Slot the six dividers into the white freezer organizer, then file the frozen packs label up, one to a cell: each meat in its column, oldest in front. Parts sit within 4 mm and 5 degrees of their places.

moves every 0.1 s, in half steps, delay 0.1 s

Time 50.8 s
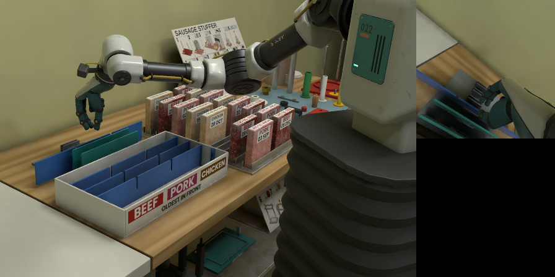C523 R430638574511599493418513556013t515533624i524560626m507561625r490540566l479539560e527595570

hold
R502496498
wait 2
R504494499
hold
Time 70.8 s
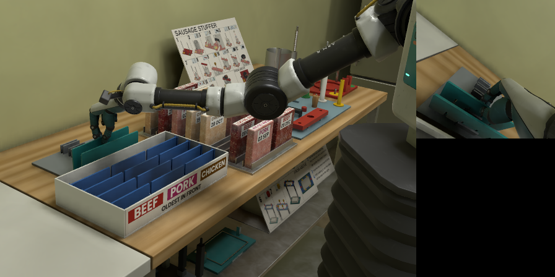C523 R437645569493600505418491557000t515540624i524553626m507553625r490540561l479539555e538595530

R504434497r500501497l500500498
R504416497
R504408497r500501498l500501498
R507416493500498498500
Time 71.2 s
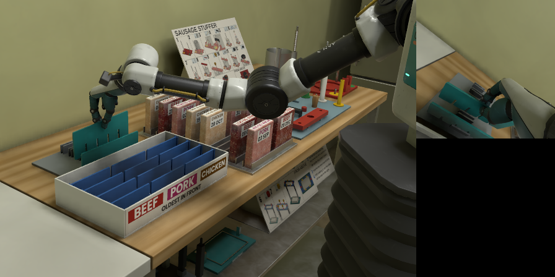C523 R437630569492600505418491557000t515540624i524552626m507553625r490541558l479540552e539594532

R510438486500490500500
R513464480500482500500r500501499l500501499
R518484473502472500500
R520490469502464500500
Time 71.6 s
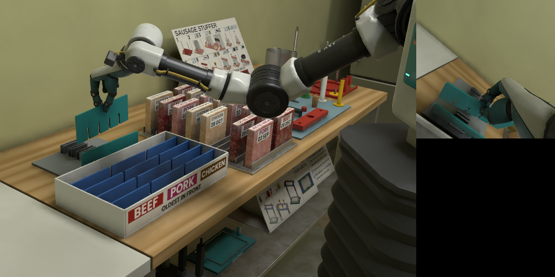C523 R439621565492600505412491546000t515540624i524552626m507553625r490542556l478541551e541596535

R523496466502462500500r499501499
R525496464500462500500
R525496462500460500500
R525496462500460500500
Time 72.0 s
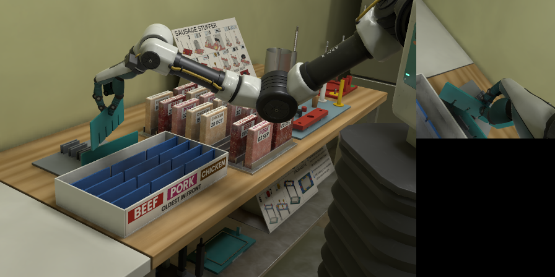C523 R444621558491600503402491519000t515540624i524552626m507553625r490543556l478541551e547600540

R525498462500462500500
R524498460500460500500
R525496462500460500500
R525496462502460500500
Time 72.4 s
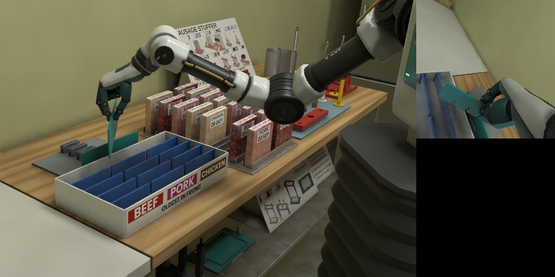C523 R449622550490600502401491490000t515540624i524552626m507553625r490543556l478541551e552601544

R523496462500462500500
R525496462500462500500
R525496462500462500500
R525496462500460500500
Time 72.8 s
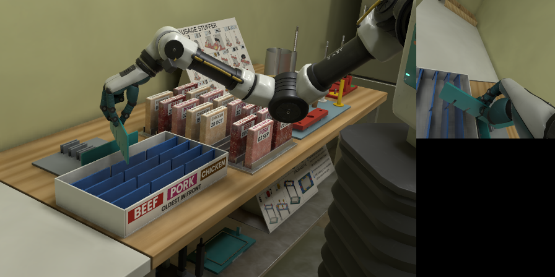C523 R453622542490599500408491463000t515540624i524552626m507553625r490543556l478541551e555602547

R525498462500460500500t504524490i497487495
R523496462502462502500
R525496462502462500500
R525496462500460500500i496489495m498488494
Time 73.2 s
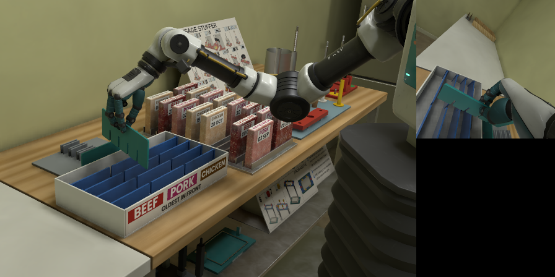C523 R457622535490599499420491441000t515539624i526551626m507553625r490543556l478541551e555601548

R521496466500462500500
R518498471500466500500
R514502476500474500500
R511506482500482500500
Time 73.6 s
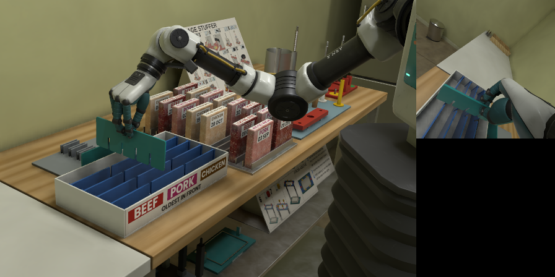C523 R461622528490599496440491421000t515539624i526551626m508554625r490543556l478541551e554601547

R510514486
R507516493
R505510495500500500500
Rt504525489i496490496m497487493
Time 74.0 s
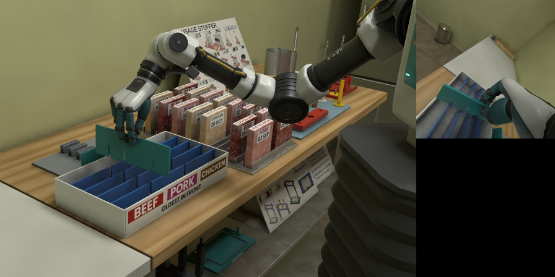C523 R462626526491599496443491418000t515539624i526551626m508554625r490543556l478541551e554602546

hold
hold
Rt505525489r500498501
hold
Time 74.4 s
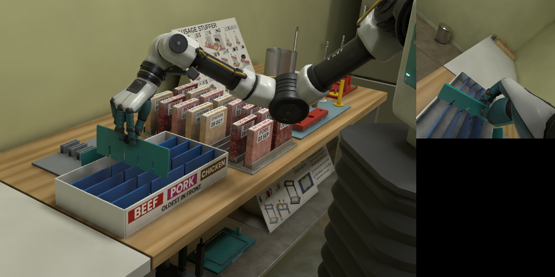C523 R462626526491599496443491418000t515539624i526552626m507553625r490542556l478541551e554602546

Rr500498501
Rt504525489m498488493r500498501
Rr500498501
Rr500498502
hold
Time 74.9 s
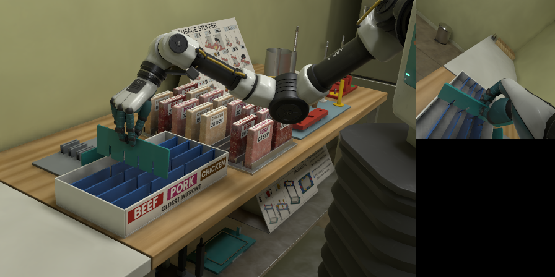C523 R462626526491599496443491418000t516539624i526552626m508553625r490539557l478541551e554602546

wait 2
R502498498500502500500
R502500498502506502500
R502504498502508502500
R502504498500508502500
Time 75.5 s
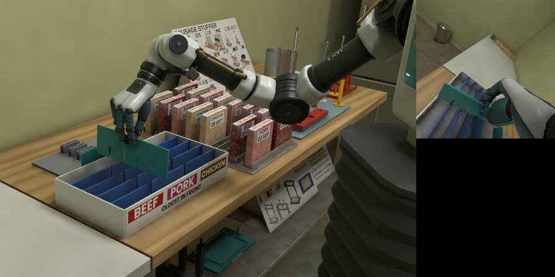C523 R462626526490599497441492420000t516539624i526552626m509553625r490538559l478541551e555603545

R502502498500508502500
R502502498500506502500
R502508498
R502514498
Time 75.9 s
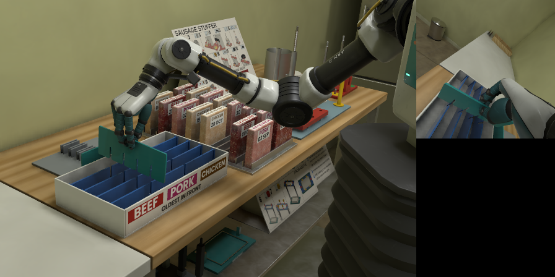C523 R462628526489599497437491423000t516539624i526552626m509553625r490538559l478541551e557604545

R504516497
R504512497502500502500
R506506497
R505500495500500500500
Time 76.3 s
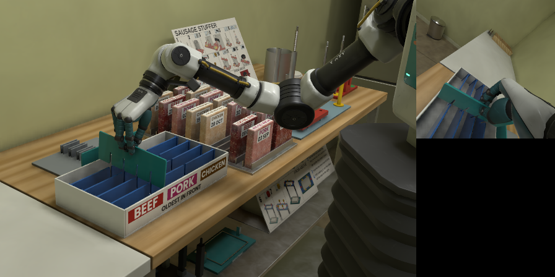C523 R462632526488599498437491423000t516539624i526552626m509553625r490538559l478541551e558605544

R502500498497500496500
R498502500495500495500
R498504502495500493500
R498504502495500493500
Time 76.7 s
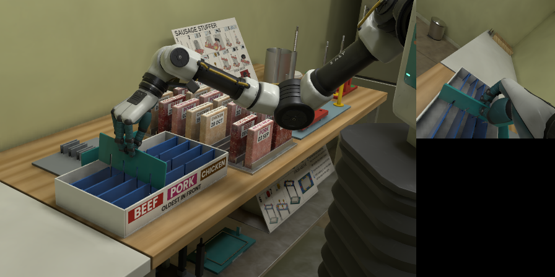C523 R462633526491599496437491423000t516539624i526552626m509553625r490538559l478541551e557605544

hold
hold
hold
R500506500
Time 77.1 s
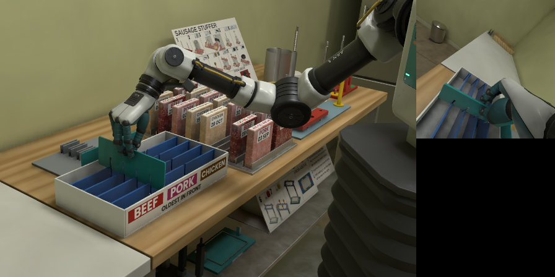C523 R461634526494600494437491423000t516539624i526552626m509553625r490538559l478541551e555604544

R498518500500500498500
R500530500
R502538500
R504542497
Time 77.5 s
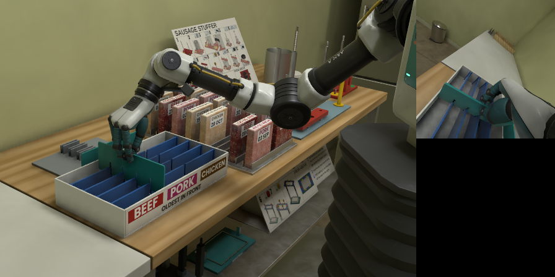C523 R461638527495600494437492423000t516539624i526552626m509553625r490538559l478541551e555604542

R502538498
R502528498
R502518500
R504508499
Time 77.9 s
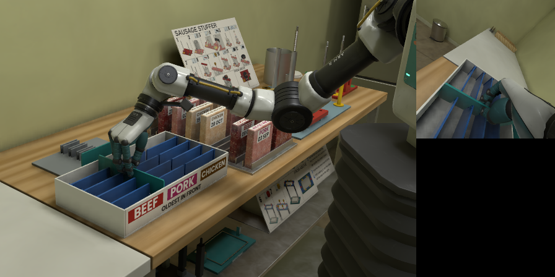C523 R461647527495600494437492423000t516539624i526552626m509553625r490538559l478541551e555606540

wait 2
Rt503519492i497492497m498491495
Rt501507498i499497499m499497499
Rt500499500i500501500m500501500
Rt500497500i500503500m500503500
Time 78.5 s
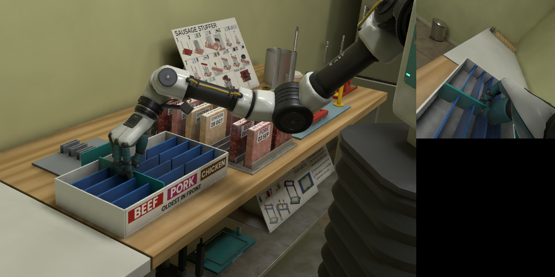C523 R461647527494600494436491423000t516538625i526553626m509554625r490538559l478541551e556606540

Rt500495500i501506500m500505500
Rt500493500i500509500m500506500r500500502l500500503
R502496498t499496500i499507499m498505500r500501505l500499503
Rt499499500i498503500m498502501l501498506
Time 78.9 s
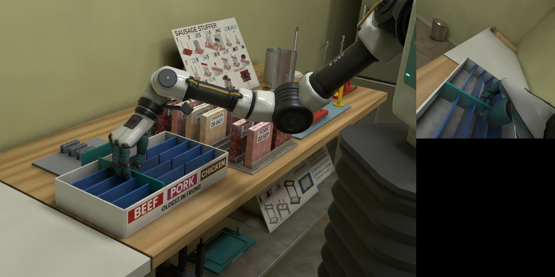C523 R461648527495600494436492423014t516532625i526561626m509560625r490538561l478541553e556606540

R502492498i498500500l500499503
R502480498m499499500r500501502l500500503
R502462500l500500502
R501444504
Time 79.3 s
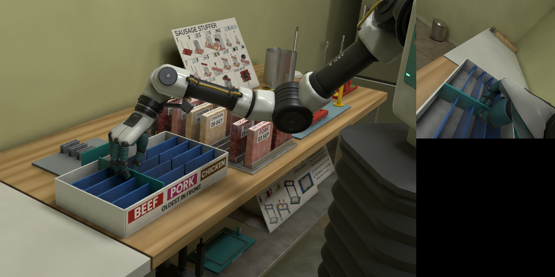C523 R461644527495600494436492423013t515533625i524561626m507560625r490539565l478540557e556606541

R499438506500502500500r500501501
R496452511500510500500l501500501
R494474515500518500500
R493488519500528500500r500500501
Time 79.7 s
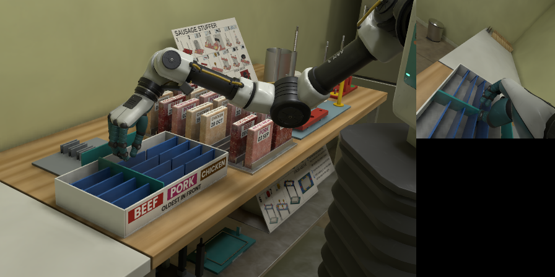C523 R460635529494600494431492428013t515533625i524561626m506560625r490540566l479540559e555604544

R491494522500536500500l500499501
R490496526500538502500
R488498530500538502500
R486498530500538500500
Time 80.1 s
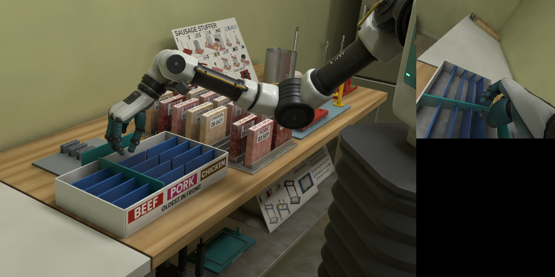C523 R457635535493600496415491448013t515533625i524561626m506560625r490540566l479539560e558605545

R486500530500538500500
R486500530502538500500
R488500530502538500500
R486500530500538502500
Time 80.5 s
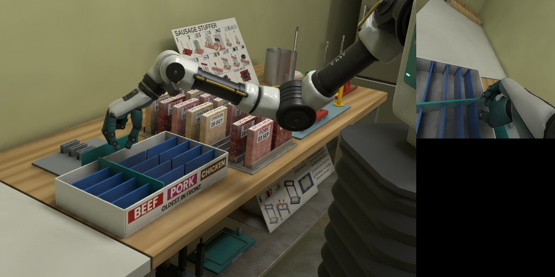C523 R454636542492600498404492474013t515533625i524561626m506560625r490540566l479539560e558606543

R487500532500538502500
R487498532502538502500
R488498530502538500500
R488500528500538500500
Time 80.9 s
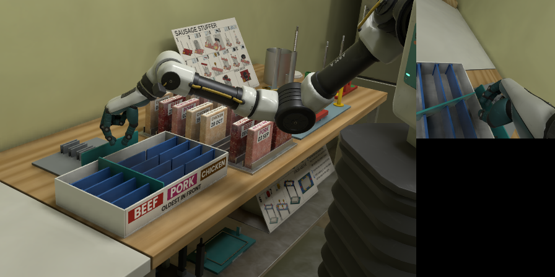C523 R451636549491600500400491498013t515533625i524561626m506560625r490540566l479539560e557607541

R486498530500538500500
R486498530502538502500
R486498530502538502500
R486498530500538500500
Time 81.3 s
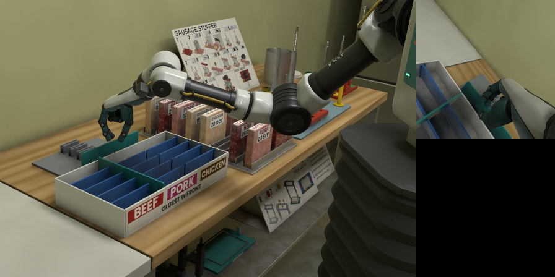C523 R448637556492600502404491526013t515533625i524561626m506560625r490540566l479539560e554606538

R486498530500538500500
R488498528502534500500
R491498522502528500500
R494498515500520500500
